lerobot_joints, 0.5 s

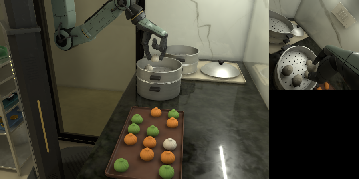R joints 52 -6 134 6 -90 -18, 356 -302 997, -4 -10 -99, 83 -56 2, 17, tips 20 30 149, 21 80 151, 8 53 78, -13 51 69. Torso joints 740. Base. Camera -247 -1131 1336, 46 77 -44, 86 -52 0
{"j1.pos": 52.3, "j2.pos": -6.4, "j3.pos": 134.2, "j4.pos": 6.3, "j5.pos": -89.7, "j6.pos": -17.9, "grip.pos": 15, "thumb_x.pos": 20.1, "thumb_y.pos": 30.4, "thumb_z.pos": 148.7, "index_x.pos": 20.7, "index_y.pos": 79.5, "index_z.pos": 150.5, "middle_x.pos": 8.0, "middle_y.pos": 53.1, "middle_z.pos": 78.1, "ring_x.pos": -13.2, "ring_y.pos": 51.1, "ring_z.pos": 68.8, "t1.pos": 739.8, "forward.pos": 0.0, "left.pos": 0.0, "turn_left.pos": 0.0}

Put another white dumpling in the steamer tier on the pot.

{"j1.pos": 31.7, "j2.pos": -5.8, "j3.pos": 130.8, "j4.pos": -12.2, "j5.pos": -87.9, "j6.pos": 6.8, "grip.pos": 1, "thumb_x.pos": 20.7, "thumb_y.pos": 36.0, "thumb_z.pos": 147.7, "index_x.pos": 21.2, "index_y.pos": 73.9, "index_z.pos": 149.3, "middle_x.pos": 8.0, "middle_y.pos": 52.7, "middle_z.pos": 78.9, "ring_x.pos": -13.2, "ring_y.pos": 51.1, "ring_z.pos": 68.7, "t1.pos": 739.8, "forward.pos": 0.0, "left.pos": 0.0, "turn_left.pos": 0.0}
